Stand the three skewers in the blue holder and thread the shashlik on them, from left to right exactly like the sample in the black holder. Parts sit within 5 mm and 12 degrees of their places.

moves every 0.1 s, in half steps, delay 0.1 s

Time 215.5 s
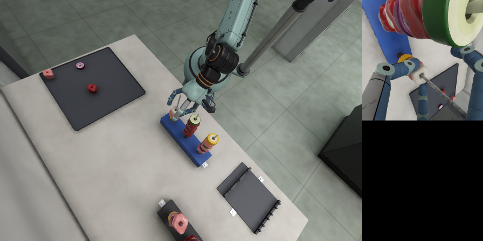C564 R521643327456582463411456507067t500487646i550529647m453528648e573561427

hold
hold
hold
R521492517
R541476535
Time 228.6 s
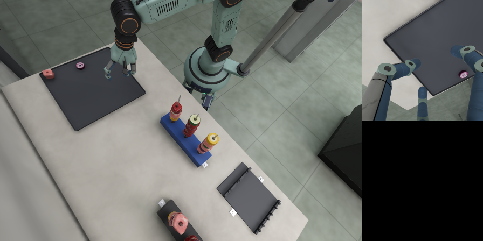C564 R459648373479598498409482536071t500488646i550529647m448530647e550569408

R393546559496518529500
R394546557494518531500
R394546557494518531500
R402542551494516528500
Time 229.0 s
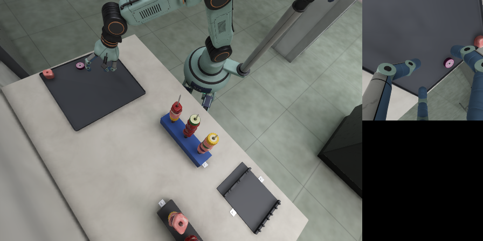C564 R435658386460592498420467550071t500488646i550529647m448530647e540573408

R413538546495514525500
R434528534497512521500
R454520521498508516500
R477510508
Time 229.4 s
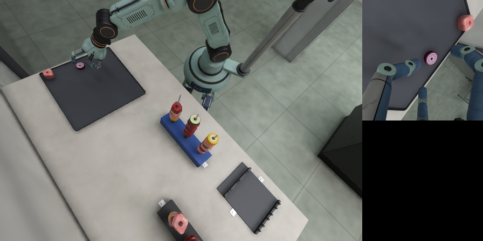C564 R416666396446584500432457559071t500488646i550529647m448530647e529578409

hold
hold
hold
hold
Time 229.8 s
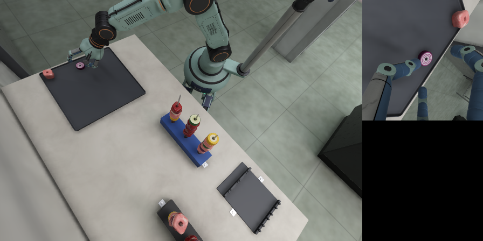C564 R413667398443582500434455560071t500488646i550529647m448530647e527579409

R470506498
R444516499
R440534500
R455546501
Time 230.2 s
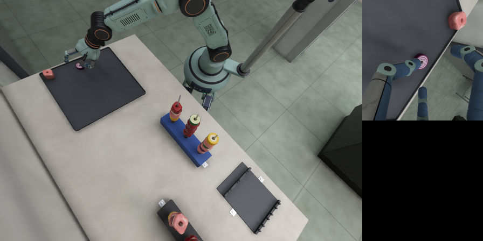C564 R407669397443582500434455560071t500488646i550529647m448530647e522583409

R475546502499500503500
R491538501
R500520500
hold
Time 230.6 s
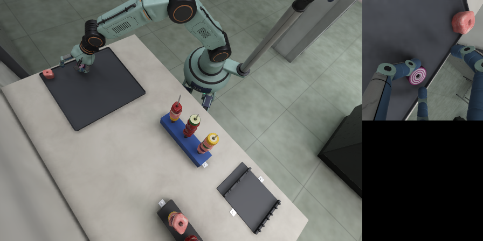C564 R400678398443582500435454560071t500488646i550529647m448530647e514590409

hold
R502500499
R500502500
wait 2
Rt500500501
hold
Rt500498501m508495500
Rt500504500m510494500
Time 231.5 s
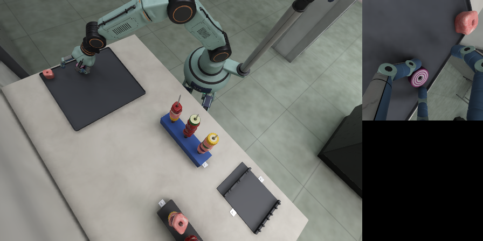C564 R400679397442582500435454560070t500489647i550529647m448530647e514590408

Rt500506500m510494500
Rt500507500m509495500
Rt500502500m508495500
Rt500500499m509495499
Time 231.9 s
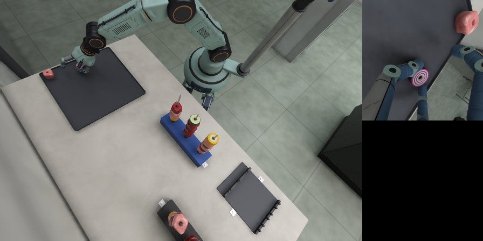C564 R400679398442582500435454560059t500493647i550529647m458524647e514590408

Rt500498498m509495499
Rt500496498
Rt500498497
Rt500501498
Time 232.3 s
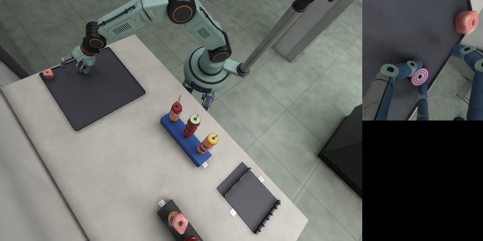C564 R400679398442582500435454560059t500490646i550529647m461523647e514590408

Rt500505500
hold
hold
R500474500
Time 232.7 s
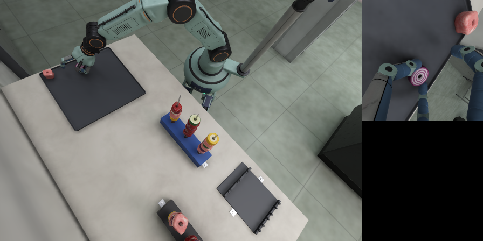C564 R400679397442582500435454560059t500490647i550529647m462523647e514590408

R502444499
R503410498
R510394493501500497500
R539396476503496491500
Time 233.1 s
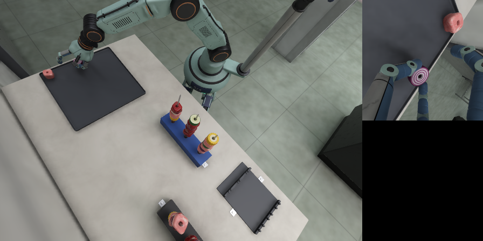C564 R401668397442582500435454560059t500490647i550529647m462523647e518586409

R569410456506490484500
R588424444509486482500
R594436439510486479500
R598440437509486477500
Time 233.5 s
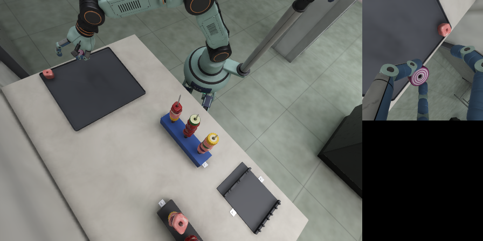C564 R414648389450587500427458554059t500490647i550529647m462523647e529578408

R598442437509486477500
R598442437510486479500
R599442436508486480500
R602446437506484484500
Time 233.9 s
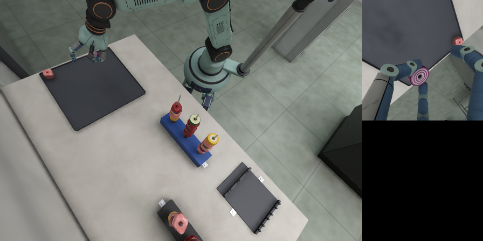C564 R435635376463593502417466543059t500490647i550529647m462523647e539573406

R603450438504482488500
R608454438499480491500
R609458439495480496500
R611464440494480502500
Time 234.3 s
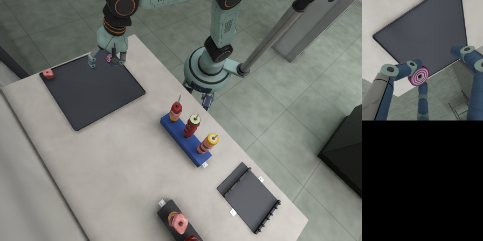C564 R458624363471596501409472531059t500490647i550529647m462523647e551569407

R613468442490478507500
R615472442486476512500
R618476446483476514500
R616478447483476514500
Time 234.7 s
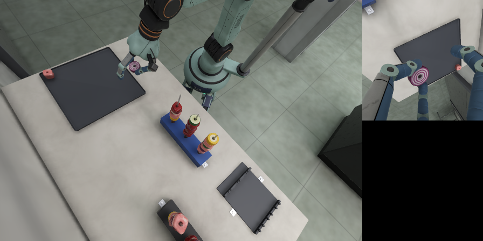C564 R482617350466593489407468518059t500490647i550529647m462523647e568563415

R613478446481476515500
R605480449483476514500
R594482454484478513500
R572488464488484511500
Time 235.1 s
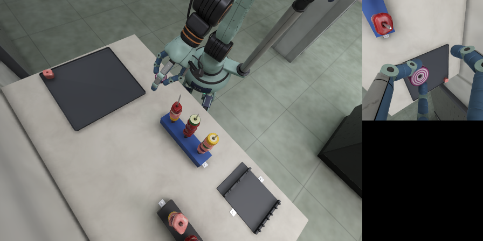C564 R506611338459586471409459506059t500490647i550529647m462523647e579560430

R548492475493490507500
R524496486497494502500
R509498496
hold
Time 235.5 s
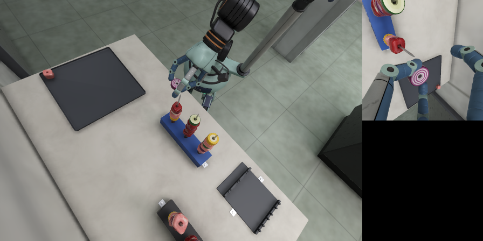C564 R518609332457582462411454501059t500490647i550529647m462523647e578560437

R500500500
R499502496
R509504477
R516506463
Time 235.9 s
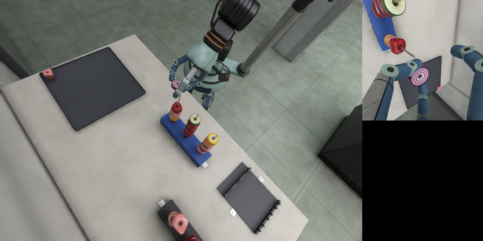C564 R518609332457582462411454501059t500490647i550529647m462523647e578560437

R515516468
R509528484
R502542496
R499552498
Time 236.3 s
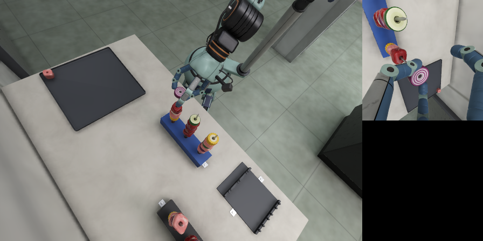C564 R521613326457582462411454501059t500490647i550529647m462523647e575560433

R499568498
R500576500
R500562500498500501500
R501542502
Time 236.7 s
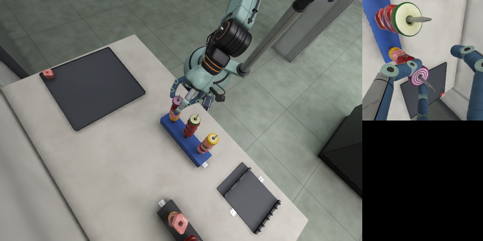C564 R521627326457582462411454501059t500490647i550529647m462523647e575560431

R501520502
R500506500
Rt500501500
Rt500502500
Rt500497500m490506500
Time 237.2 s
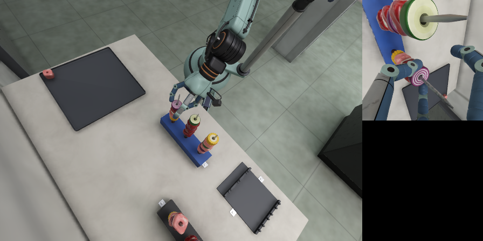C564 R521632326457582461411454501058t500491647i550529647m462523647e574560431

Rt500495499
Rt500496498m490506500
Rt500497500m492504500
Rt500500501m497501500
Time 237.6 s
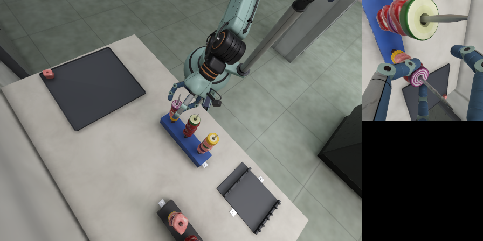C564 R521632326457582461411454501068t500487646i550529647m452529647e574560431

Rt500501501
Rm501499500
Rt500501500
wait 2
R519492518
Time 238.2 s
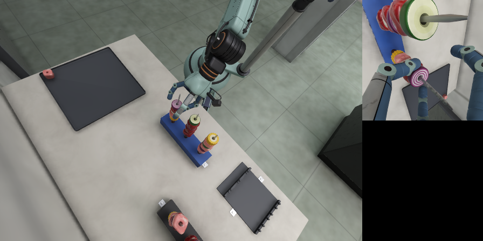C564 R521632326457582461411454501069t500488647i550529647m450530647e574560431

R539480537
R550444546
R541420547502500496500
R490432550508502487500
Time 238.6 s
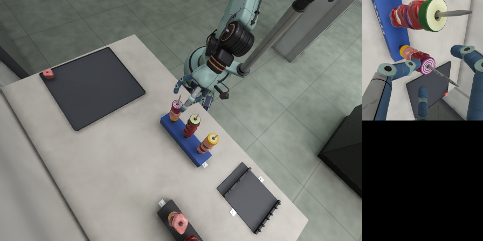C564 R528626332457581461411454502069t500488647i550529647m450530647e576560440

R436462548515504476500
R396500536517504472500
R378526526517504472500
R371536523517504472500
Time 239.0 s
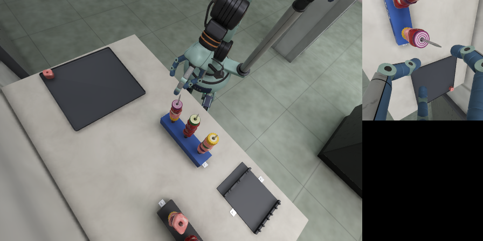C564 R518618342469590470406467500069t500488647i550529647m450530647e582560436

R371538526517504472500
R372540528515504476500
R372542528513504479500
R376542530510506486500
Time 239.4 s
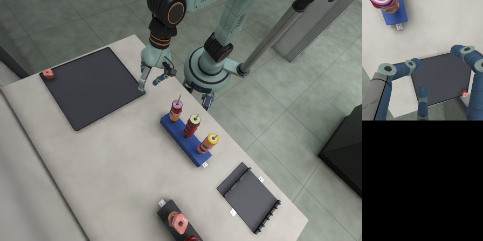C564 R490627348488598482401488500069t500488647i550529647m450530647e566564413

R375544533507508493500
R377544536504508502500
R380544540499510510500
R382544543495510518500
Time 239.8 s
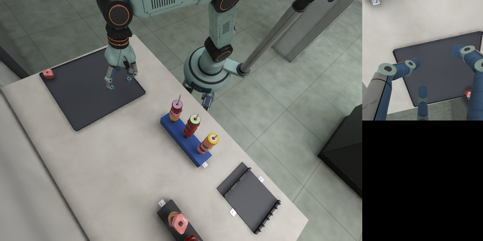C564 R463636356495599488400495504069t500488647i550529647m450530647e544572404

R385542543491512523500
R383544544488512529500
R386544545487512535500
R387544547487514535500
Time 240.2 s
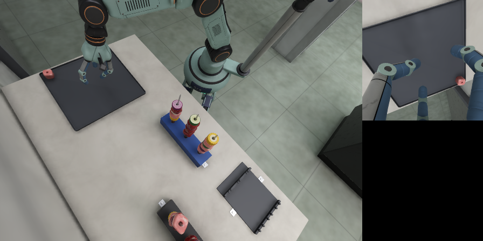C564 R437646365480596483403482513069t500488647i550529647m450530647e532578405

R386544545487514535500
R384546546487514535500
R386546545486512536500
R394540542487512535500
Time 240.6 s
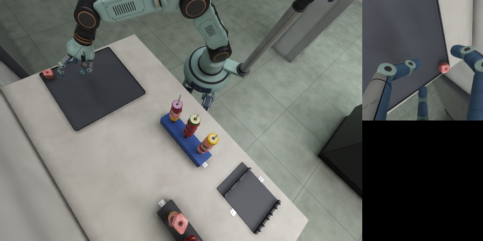C564 R411655375456587477411461525069t500488647i550529647m450530647e522583408

R403536538489512531500
R427528527492510524500
R451520516494506516500
R476508507497504509500
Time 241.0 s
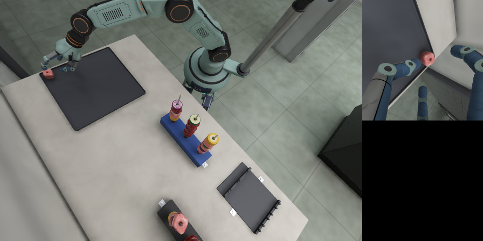C564 R390663383438574475423447535069t500488647i550529647m450530647e512591410

R492502503499502506500
R499498498499500503500
hold
hold
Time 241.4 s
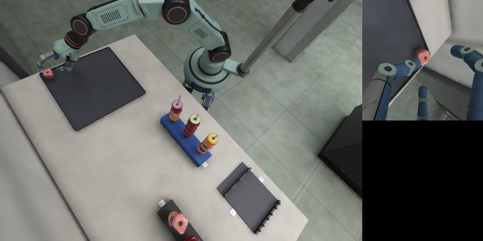C564 R387664385434571475426444537069t500488647i550529647m450530647e510593411

R483504492
R460510483
R442520478
R437524477
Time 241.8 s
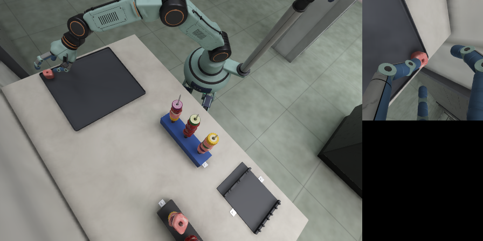C564 R383665383434571475426444537069t500488647i550529647m450530647e507597411

R456536484
R478544493
R494538499
R500528500
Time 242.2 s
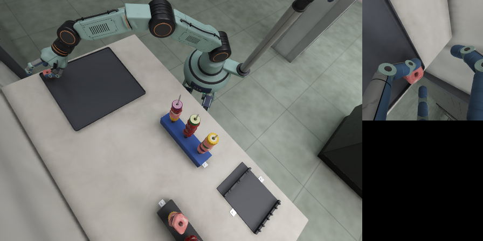C564 R373673379434571475426444537069t500488647i550529647m450530647e498609410

R500514500
R500504500
hold
hold
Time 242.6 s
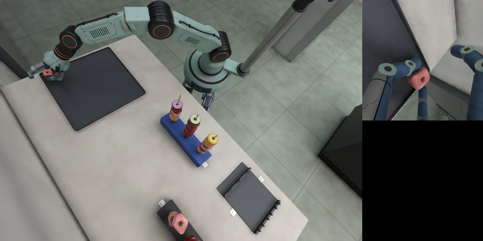C564 R373676379434571475426444537069t500488647i550529647m450530647e498611410

Rt500504500m508495500
Rm510494500
Rm510494500
Rm509494500
Rm509495500
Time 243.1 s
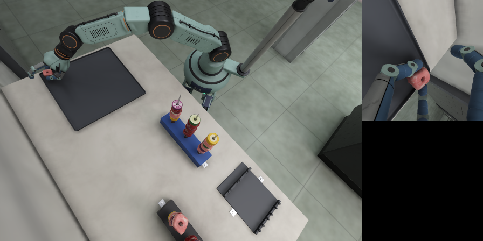C564 R373676379434571475426444537060t500492647i550529647m458524647e498611410

Rm510494499
Rt500502499m510493498
Rt500503499
Rt500505498
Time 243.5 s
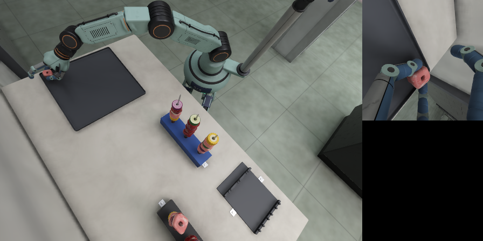C564 R373676379434571475426444537058t500491647i550529647m463522647e498611410

Rt500506498
Rt500507497
hold
R500494500
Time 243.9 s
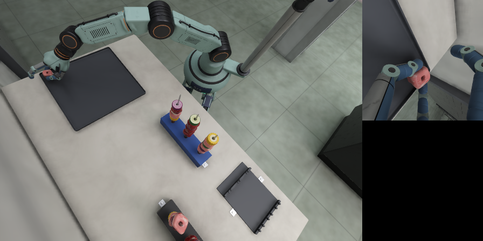C564 R373676379434571475426444537057t500492647i550529647m463522647e498611410

R500472500
R500442500
R506408498
R517388493501500494500
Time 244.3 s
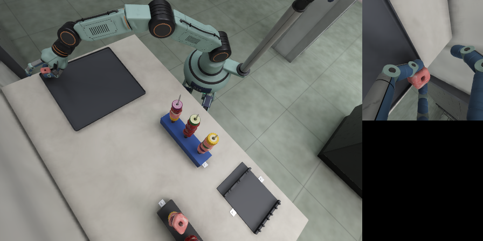C564 R373670379434571475426444537056t500493647i550529647m462522647e499609410

R553400474499498481500
R588426458499498469500
R608440449497500463500
R614448448498500461500
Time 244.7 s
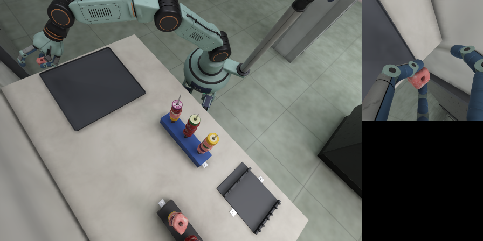C564 R384650375443578474420453537056t500493647i550529647m462522647e505600410

R615452445499500460500
R616454444499500460500
R616454444498498458500
R615452445498498458500
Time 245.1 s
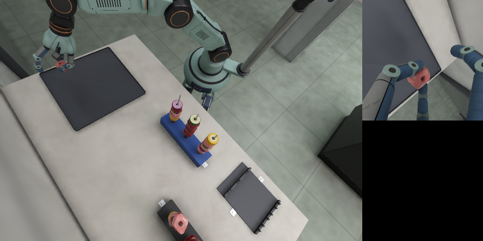C564 R409639363466590473410478538056t500493647i550529647m462522647e513592406

R616454447498498458500
R618454446498498461500
R619456447498498468500
R619458452497496478500
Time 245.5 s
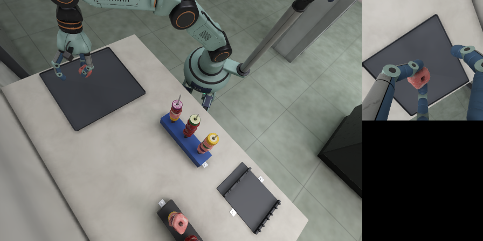C564 R435629352494596472407505537056t500493647i550529647m462522647e517590402

R626458454498494489500
R628462460497492502500
R631464465497490517500
R631466470496490527500
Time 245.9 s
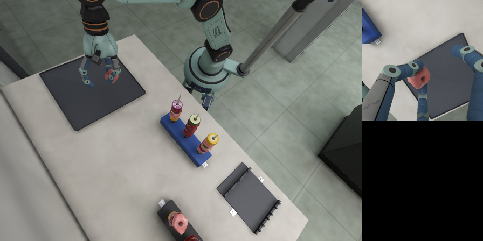C564 R461620342502596470407512534056t500493647i550529647m462522647e536577402

R630468475497488538500
R628472482496488548500
R624474484497486553500
R618476486497486553500
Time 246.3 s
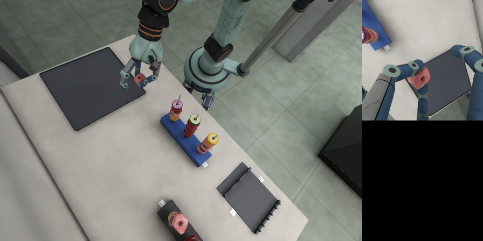C564 R489613337478592467404486526056t500493647i550529647m462522647e568563415

R608480488496488548500
R594482490497490543500
R573484490498492533500
R549488491498494523500
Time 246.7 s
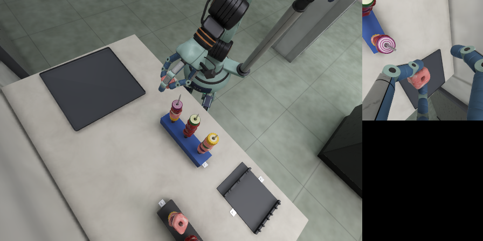C564 R512608334450577461414453518056t500493647i550529647m462522647e580560438

R524494496499496513500
hold
R500500500
hold
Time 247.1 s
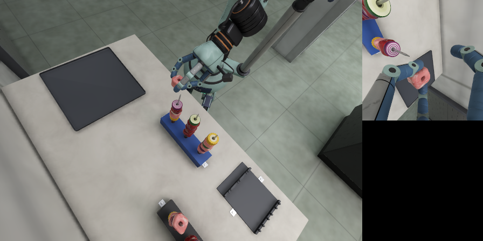C564 R519606333442570458419444516056t500493647i550529647m462522647e577560443

R501500497
R506502479
R513506462
R512518463
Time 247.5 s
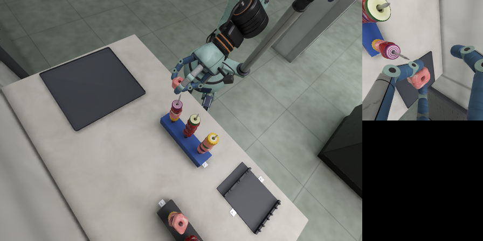C564 R520607330443570458419444516056t500493647i550529647m462522647e576560442

R507526478
R503534493
R500542500
R500556500
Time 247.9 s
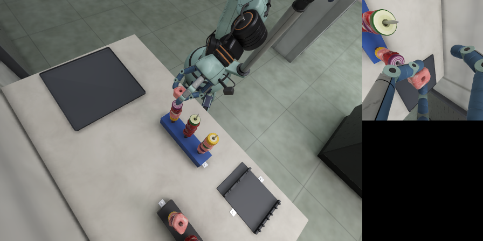C564 R521613326443571458419444516056t500494646i550529647m462523647e574560437

R500566500
R498556501
R498538501
R500518500
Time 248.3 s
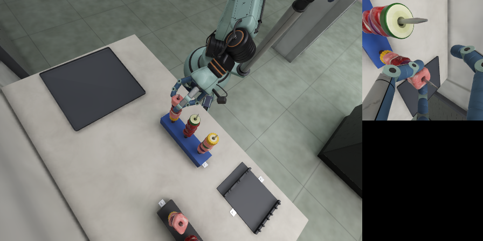C564 R521625326443571458419444516056t500494646i550529647m462523647e573560435

hold
hold
hold
Rt500494500m490506500
Rt500494499
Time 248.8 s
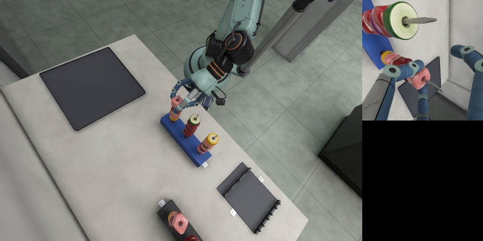C564 R521626326443571458419444516056t500494646i550529647m462523647e573560435

Rm490506500
R500502500t500497501m494503500
Rt500500501m499500500
Rm501499500
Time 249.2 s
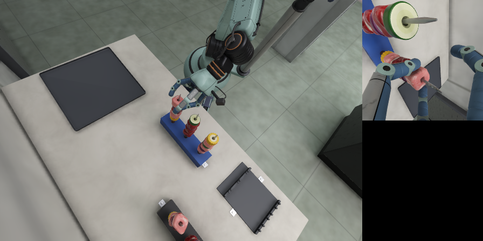C564 R521626326443571458419444516069t500487646i550529647m451529647e573560435

Rm502498500
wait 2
R520494516t500473501i491495500m507496500
R544488533t500457501i501500500m497502500
R569478550t500455501i513507500m485509500
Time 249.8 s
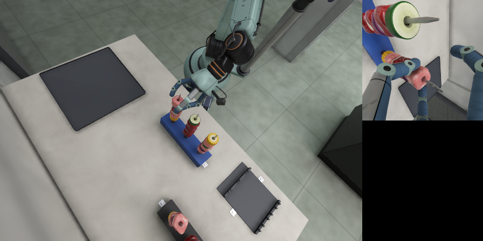C564 R522626327443571458419444516069t500482647i548528647m454526647e573560436

R583468560t500454498i523513500m476514500
R579442558t500469498i520512499m480512499
R567418549t500484498
R544404533t500495499
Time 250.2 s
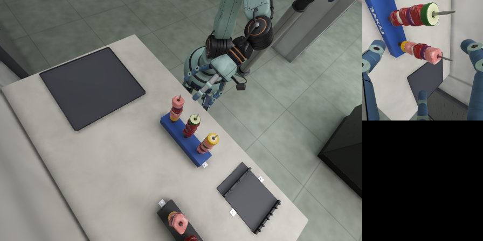C564 R538618339443570458419444516139t500422648i567539647m433539647e567562451

R526400521
R514420510
R508446504
R504472502t500501500
